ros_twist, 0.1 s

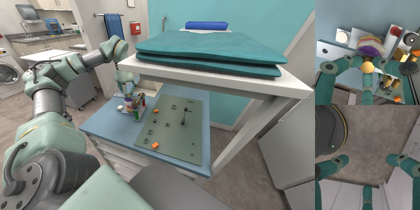R 233 -441 57, 0 0 -100, -3 -100 0, 70, tips 0 -43 147, 38 22 147, -37 21 147. L 417 473 138, 0 0 -100, 93 -36 0, 20, tips 0 18 145, 16 -8 146, -16 -9 145. Base. Head 34 40. Camera 93 47 484, 63 43 -64, 56 -83 0

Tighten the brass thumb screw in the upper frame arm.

right_twist: {linear: {x: 0.000, y: 0.000, z: 0.000}, angular: {x: 0.00, y: 0.00, z: 0.00}}
right_gripper: {position: 0.070}
right_thumb: {thumb_x: 0.000, thumb_y: 0.000, thumb_z: 0.000}
right_index: {index_x: 0.000, index_y: 0.000, index_z: 0.000}
right_middle: {middle_x: 0.000, middle_y: 0.000, middle_z: 0.000}
left_twist: {linear: {x: -0.003, y: -0.004, z: -0.001}, angular: {x: 0.03, y: 0.01, z: -1.62}}
left_gripper: {position: 0.006}
left_thumb: {thumb_x: 0.000, thumb_y: 0.000, thumb_z: 0.000}
left_index: {index_x: 0.000, index_y: 0.000, index_z: 0.000}
left_middle: {middle_x: 0.000, middle_y: 0.000, middle_z: 0.000}
cmd_vel: {linear: {x: 0.000, y: 0.000}, angular: {z: 0.00}}
head: {pan: 0.00, tilt: 0.00}
